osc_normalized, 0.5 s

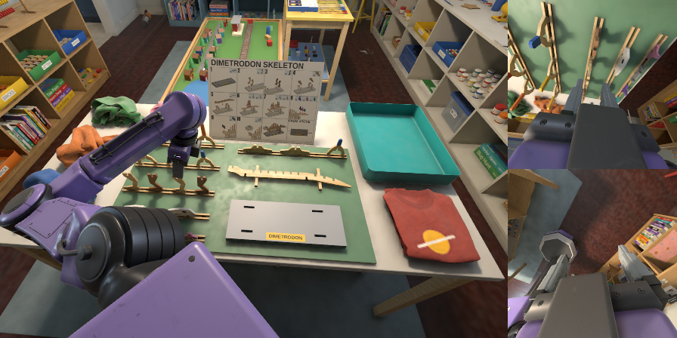R 416 -568 379, 0 0 -100, 0 -100 0, 94. L 244 522 151, -20 20 -96, -71 -71 0, 35. Base. Head 47 50. Camera 102 57 675, 43 47 -77, 74 -68 0

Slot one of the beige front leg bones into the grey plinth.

[0.000, 0.000, 0.000, 0.000, 0.000, 0.000, -1.00, -0.045, 0.072, -0.261, 0.007, -0.001, -0.009, 0.26, 0.000, 0.000, 0.000, 0.000, 0.000]
